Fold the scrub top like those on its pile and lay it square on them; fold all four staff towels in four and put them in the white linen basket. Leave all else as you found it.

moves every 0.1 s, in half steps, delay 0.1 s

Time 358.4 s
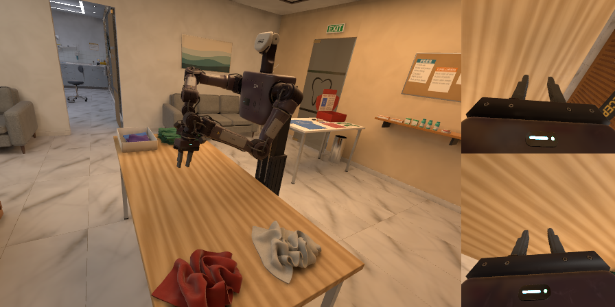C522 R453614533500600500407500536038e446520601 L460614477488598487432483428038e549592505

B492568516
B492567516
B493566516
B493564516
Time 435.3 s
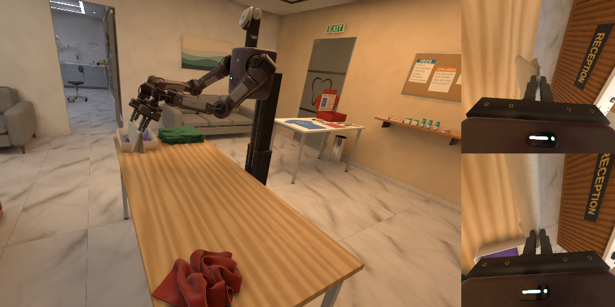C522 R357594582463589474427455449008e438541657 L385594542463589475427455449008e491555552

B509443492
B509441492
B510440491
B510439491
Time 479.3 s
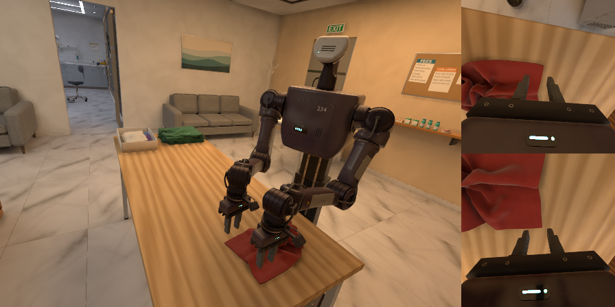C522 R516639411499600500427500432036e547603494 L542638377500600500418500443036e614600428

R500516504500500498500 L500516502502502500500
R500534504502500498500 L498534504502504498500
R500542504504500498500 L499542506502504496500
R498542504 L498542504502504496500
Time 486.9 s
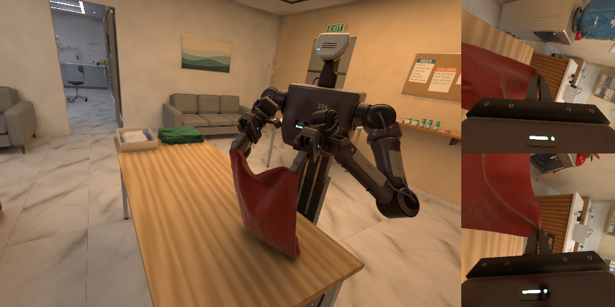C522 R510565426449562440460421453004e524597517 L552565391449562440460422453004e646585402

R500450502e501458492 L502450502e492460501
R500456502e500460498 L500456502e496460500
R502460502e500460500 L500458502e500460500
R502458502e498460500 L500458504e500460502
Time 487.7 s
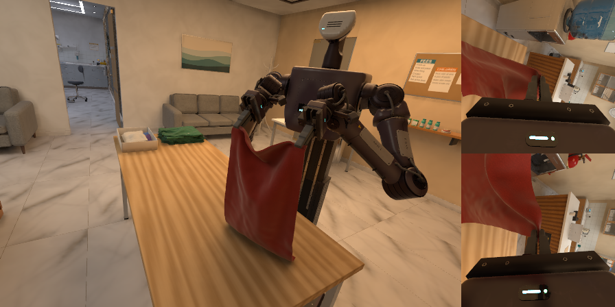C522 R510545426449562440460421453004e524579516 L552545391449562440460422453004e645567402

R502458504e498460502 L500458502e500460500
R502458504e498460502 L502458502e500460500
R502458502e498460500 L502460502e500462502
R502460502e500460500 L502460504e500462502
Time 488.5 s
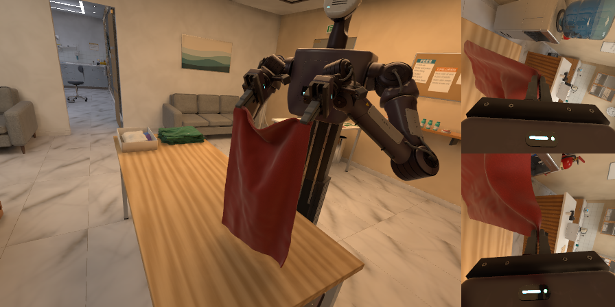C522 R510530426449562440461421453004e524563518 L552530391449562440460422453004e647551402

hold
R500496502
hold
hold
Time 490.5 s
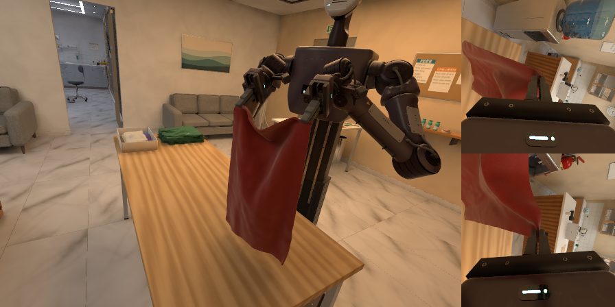C522 R510530426449562440461421453004e524563518 L552530391449562440460422453004e646552402

hold
hold
hold
hold
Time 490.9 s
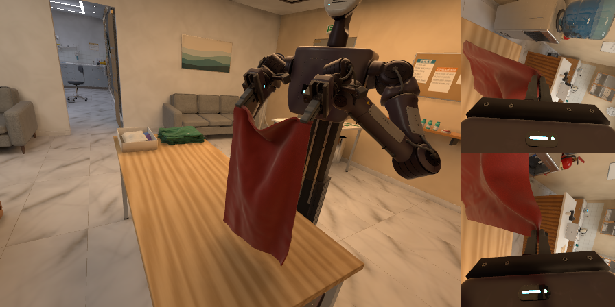C522 R510530426449562440461421453004e524563518 L552530391449562440460422453004e646552402

hold
hold
hold
hold
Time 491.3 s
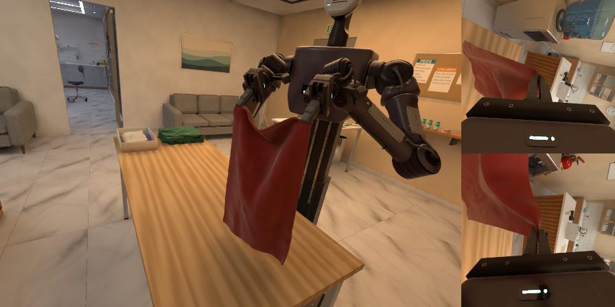C522 R510530426449562440461421453004e524563518 L552530391449562440460422453004e646552402

hold
hold
hold
hold
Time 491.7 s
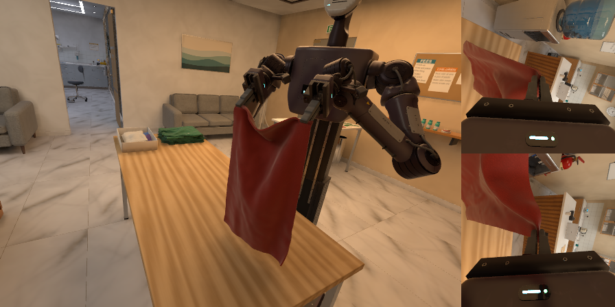C522 R510530426449562440461421453004e524563518 L552530391449562440460422453004e646552402

hold
hold
B498495498
B496488495
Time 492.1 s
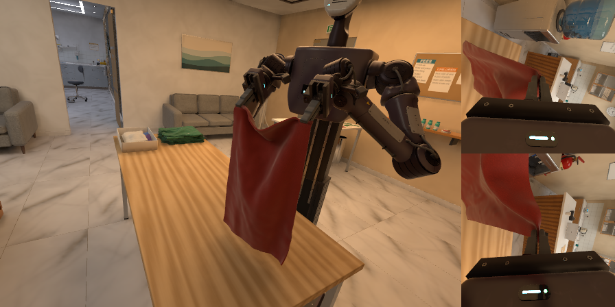C522 R510530426449562440461421453004e524563518 L552530391449562440460422453004e646552402

B493479491
B490472488
B487464485
B484458482
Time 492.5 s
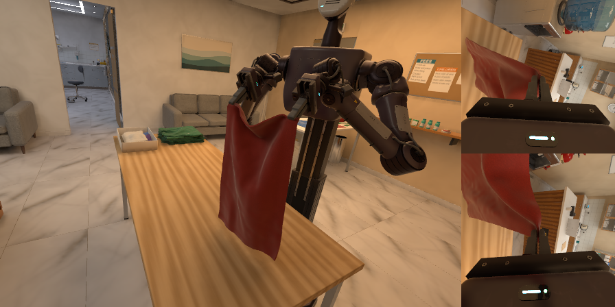C522 R501530440447562442459421454004e518564533 L542530404447562442458422454004e636551412

B482452479
B481448477
B480444476
B478441474
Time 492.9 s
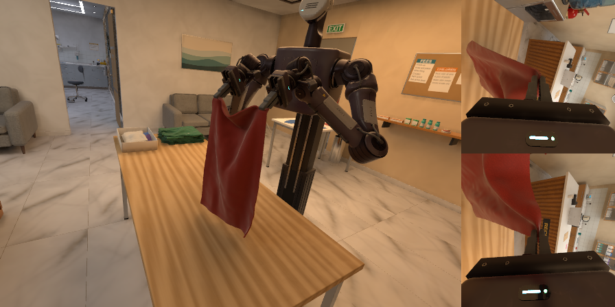C522 R485530469443562445456421457004e509563560 L524530430443562446455422457004e618552432

B477439473
B476438473
B476438473
B477439474
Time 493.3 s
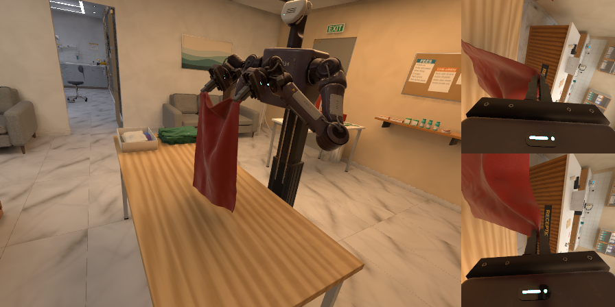C522 R469530506439562450453421461004e500563593 L504530463439562450452421461004e599552457

B478441475
B480444476
B481448477
B483454480
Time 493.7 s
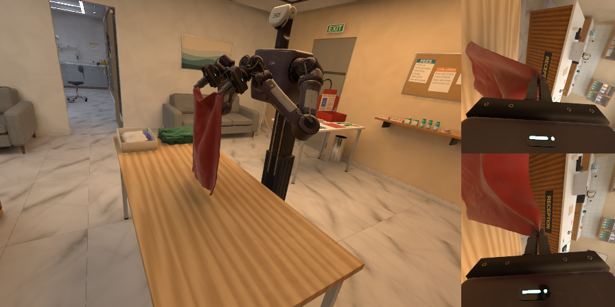C522 R457530540435561455450421465004e494563625 L488530495436562455449421465004e582552481

B485460483
B488466485
B490473488
B493481491
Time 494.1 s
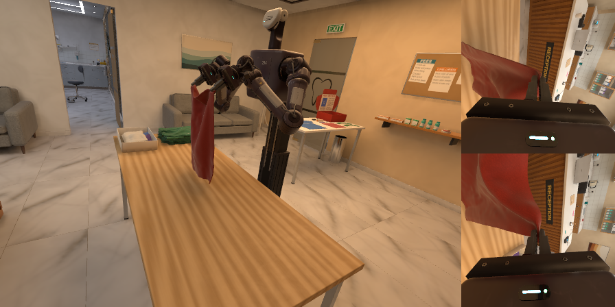C522 R451530561433561458448421467004e492563644 L480530515434562458448421467004e574552497

B496489495
L504500496
hold
hold
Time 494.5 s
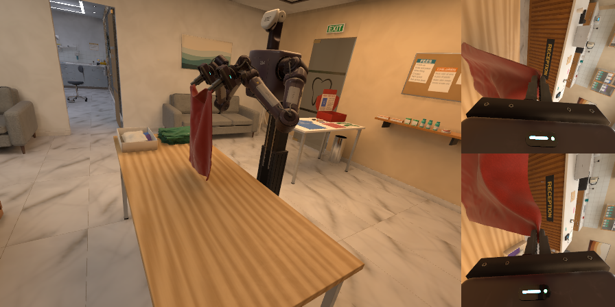C522 R449530565433561458448421467004e491563648 L478530519433562459447421468004e572552500

hold
hold
hold
hold
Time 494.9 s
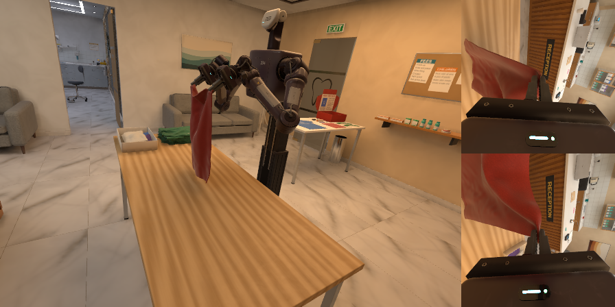C522 R450530564433561459448421467004e492563648 L479530518433562459447421468004e572552500

hold
hold
hold
hold
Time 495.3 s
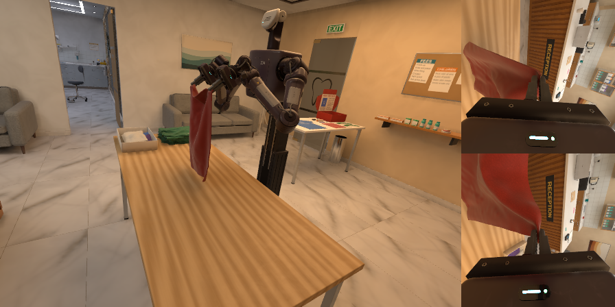C522 R450530565433561459448421467004e492563648 L478530518433562459447421468004e572552500

hold
hold
hold
hold
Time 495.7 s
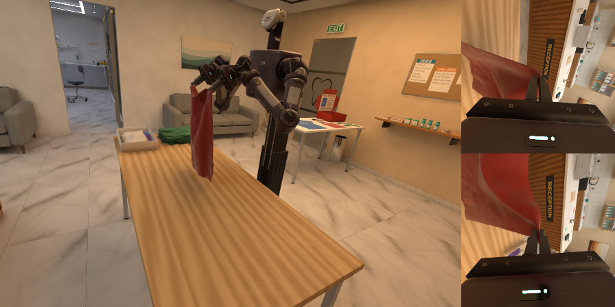C522 R450530565433561459448421467004e492563648 L479530518433562459447421468004e572552500

hold
hold
hold
hold
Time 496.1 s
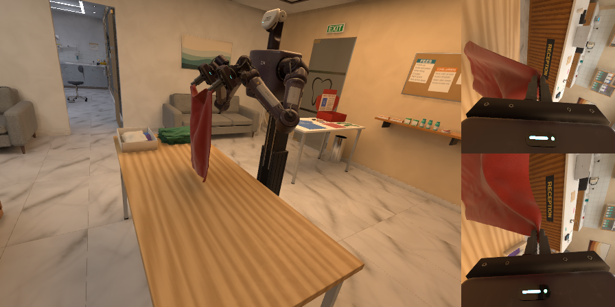C522 R450530565433561459448421467004e492563648 L479530518433562459447421468004e572552500

hold
hold
hold
hold
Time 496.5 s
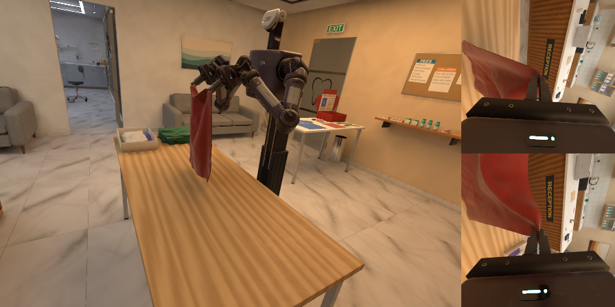C522 R450530565433561459448421467004e492563648 L479530518433562459447421468004e572552500

hold
hold
hold
hold
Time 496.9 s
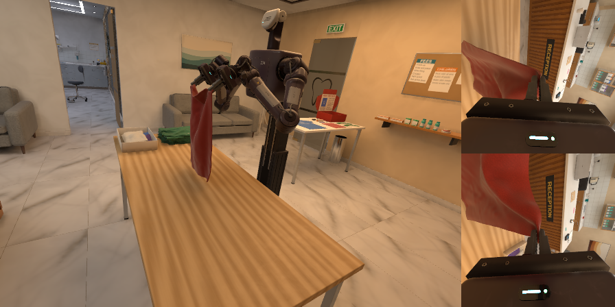C522 R450530565433561459448421467004e492563648 L479530518433562459447421468004e572552500

hold
hold
hold
hold
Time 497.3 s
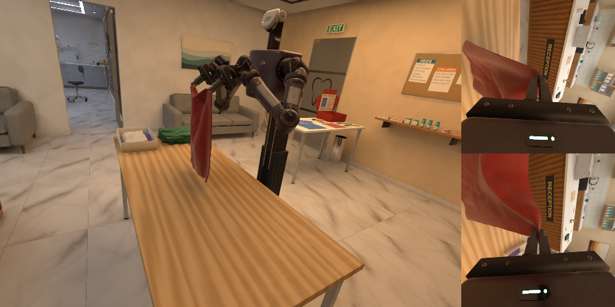C522 R450530565433561459448421467004e492563648 L479530518433562459447421468004e572552500

hold
hold
hold
hold
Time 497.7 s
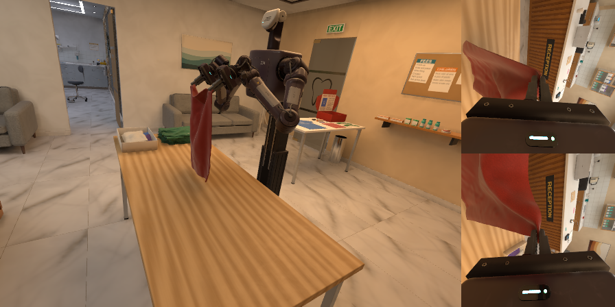C522 R450530565433561459448421467004e492563648 L479530518433562459447421468004e572552500

hold
hold
hold
hold
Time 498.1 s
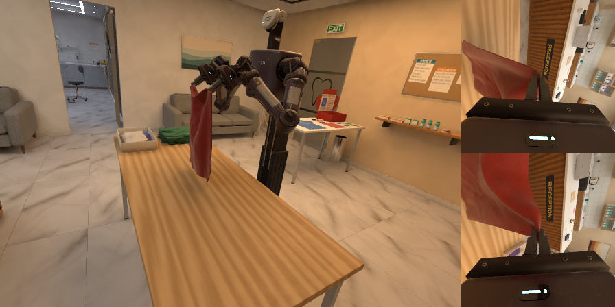C522 R450530565433561459448421467004e492563648 L479530518433562459447421468004e572552500

hold
hold
hold
hold
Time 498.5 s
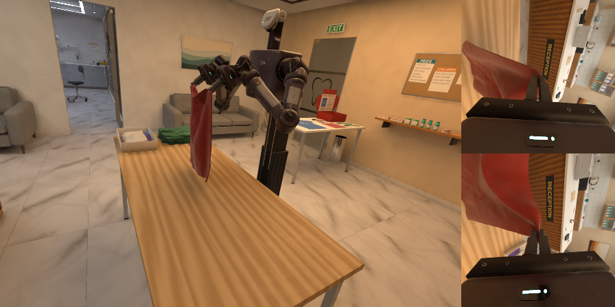C522 R450530565433561459448421467004e492563648 L479530518433562459447421468004e572552500

hold
hold
hold
hold
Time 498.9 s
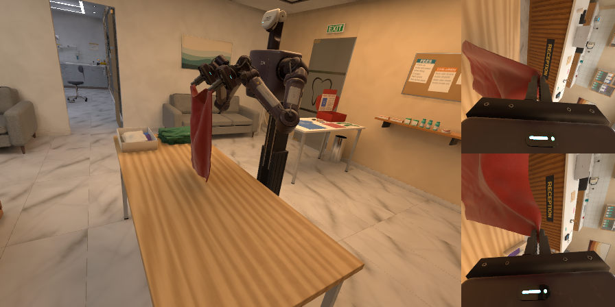C522 R450530565433561459448421467004e492563648 L479530518433562459447421468004e572552500

hold
hold
hold
hold
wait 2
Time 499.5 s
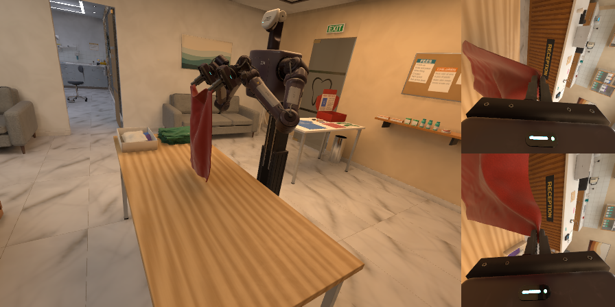C522 R450530565433561459448421467004e492563648 L479530518433562459447421468004e572552500

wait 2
Le498496496
Le494482482
Le491470471
Le489466469
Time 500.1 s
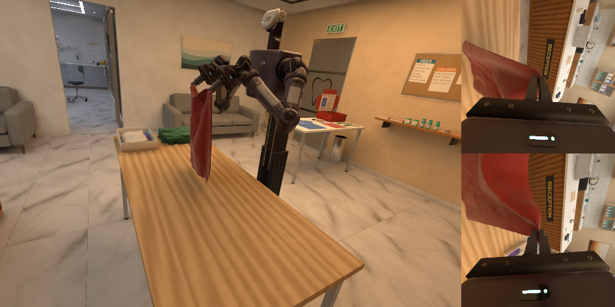C522 R450530565433561459448421467004e492563648 L479530518433562459447421468004e571548496

Le489464471
Le488464473
Re513506489
Re530514473
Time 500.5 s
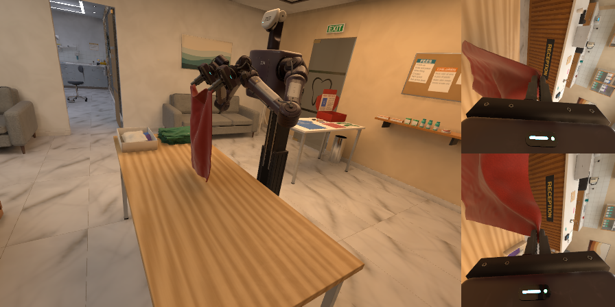C522 R450530564433561459448421467004e492563648 L479530518433562459447421468004e569541490

Re535516467
Re535514463
Re535512461
R502500504e535508465 L504500502
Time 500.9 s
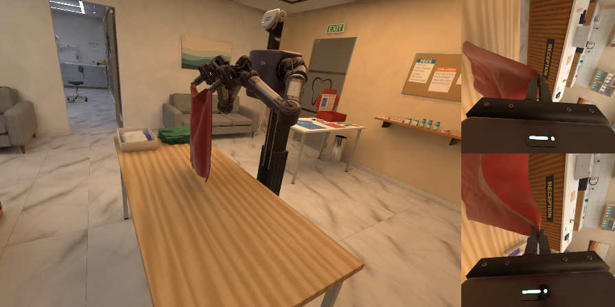C522 R450530565433561458448421467004e499566641 L479530518433562459447421468004e569541490

R505504510e525506486 L510504501
R509510513 L518508500
R512512517 L522510502e523494490
R512510517 L524512502
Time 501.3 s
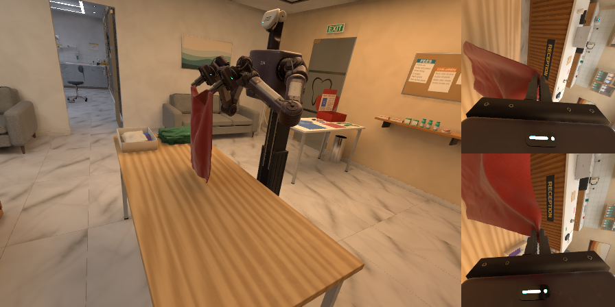C522 R451532566433561459448421467004e505568640 L481532517433562459448421467004e573540489

R512512517 L524512500
R509510515e521506510 L520512502e521490490
R509508513e555510463 L517510509e497446466
R509512515e585508422 L520510500e481408449
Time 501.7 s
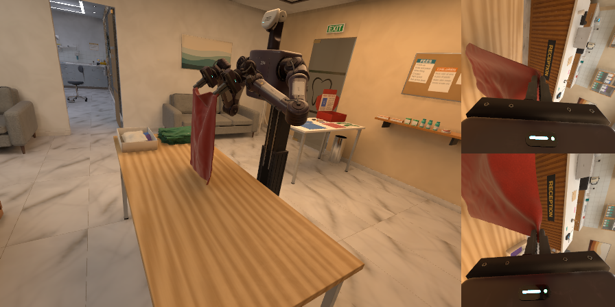C522 R453534569433561458448421467004e508569643 L485534517433562459447421468004e577538487

R507510511e563502438 L517508490500498500500e487430465
Re522498474 L510504495e493474489
hold
hold
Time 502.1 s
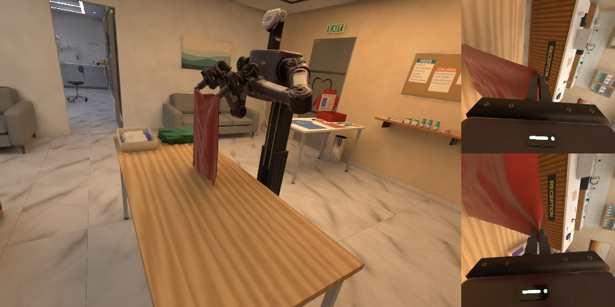C522 R454536570433561459448421467004e521570632 L488536516433562458448421467004e575524479

hold
hold
hold
R500498504 L502498504
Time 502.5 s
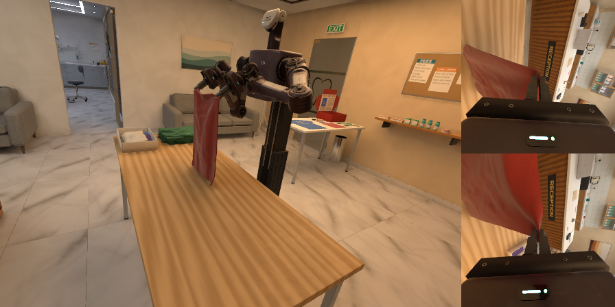C522 R454536571433561458448421467004e521570632 L488536517433562458448421467004e575524480

hold
L501498506
hold
hold
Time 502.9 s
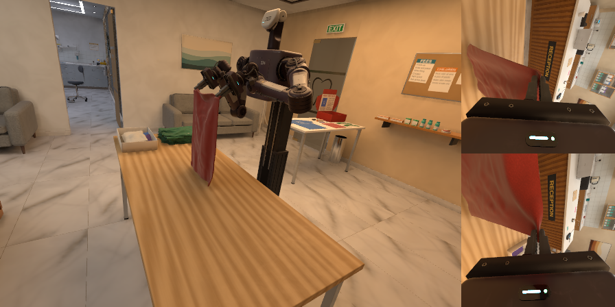C522 R454536571433561459448421467004e521570632 L488536517433562458448421467004e575524480

hold
hold
hold
hold
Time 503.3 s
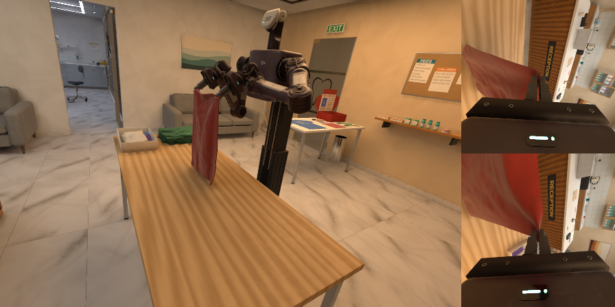C522 R454536571433561458448421467004e521570632 L488536517433562458448421467004e575524480

hold
hold
hold
hold
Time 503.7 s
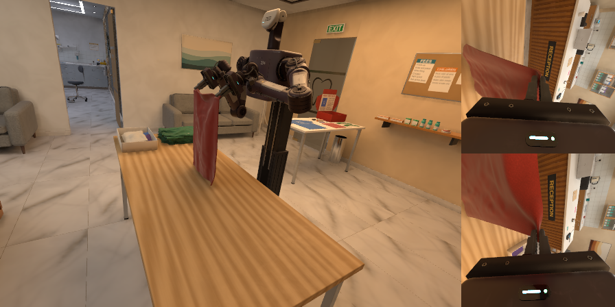C522 R453536571433561459448421467004e521570632 L488536517433562458448421467004e575524480

hold
hold
hold
hold
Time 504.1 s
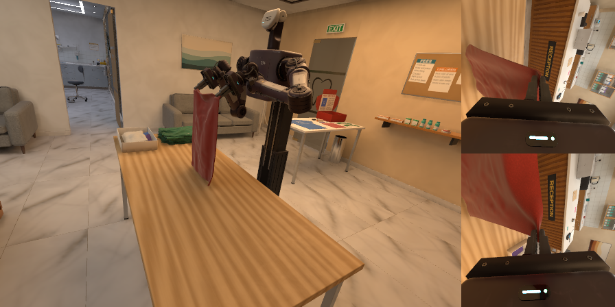C522 R453536571433561459448421467004e521570632 L488536517433562458448421467004e575524480

hold
hold
hold
hold
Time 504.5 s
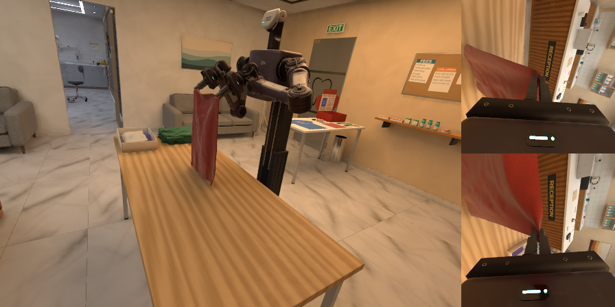C522 R453536571433561459448421467004e521570632 L488536517433562458448421467004e575524480

hold
hold
hold
hold
